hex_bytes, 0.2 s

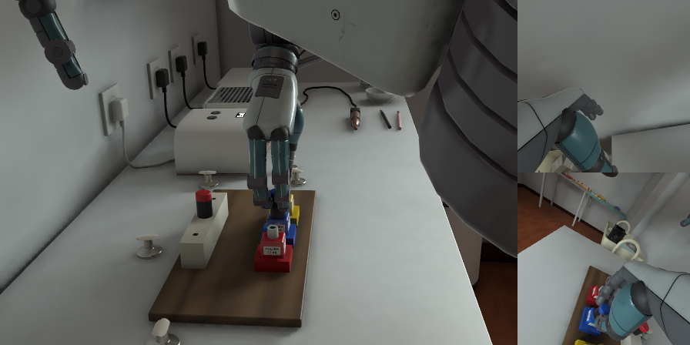R 12 321 767, -1 100 -3, -31 -3 -95, 16, tips 21 40 153, 34 76 155, 9 77 154. L -244 99 523, 0 100 0, 97 0 23, 119, tips 22 14 152, 30 -130 154, 6 -130 154. Camera 408, -2 35 93, 100 4 0

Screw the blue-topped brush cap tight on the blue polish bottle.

7FB7FC807811815572D8C8007DC802803820801800823802800800800800800800000800800800800800800800800800
